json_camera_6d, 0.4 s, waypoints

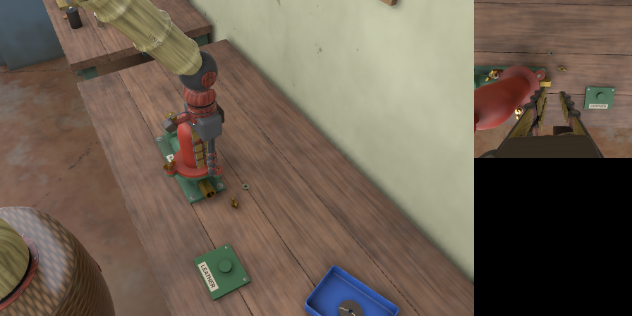R -73 14 1006, 2 69 72, 52 61 -60, 29. Camera 902, -3 -69 -72
{"arm": {"position": [-0.073, 0.014, 1.006], "rotation": [0.855, -0.389, 0.343, 0.518, 0.610, -0.599], "gripper": 0.029}}

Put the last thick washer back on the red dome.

{"arm": {"position": [-0.002, -0.011, 1.057], "rotation": [0.798, -0.454, 0.397, 0.602, 0.562, -0.567], "gripper": 0.029}}
